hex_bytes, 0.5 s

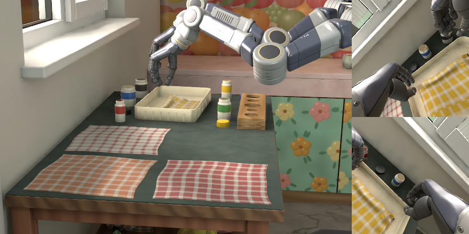R -41 361 2042, -1 100 0, -100 -1 2, 20, tips 15 29 124, 21 65 126, 4 65 125, -13 64 122, -28 67 109. L -38 382 1846, 0 100 0, 96 0 -27, 9, tips 15 -34 124, 21 -59 125, 4 -58 125, -13 -58 122, -28 -59 109. Base. Camera 1278, 0 26 97, 100 0 0

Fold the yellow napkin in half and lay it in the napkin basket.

800800800800800800C8D80080080080080080080080080080080080080080080082096AA067FB7F087AFFF8027B98018008498028008358017FF83B8027FE827801800800800
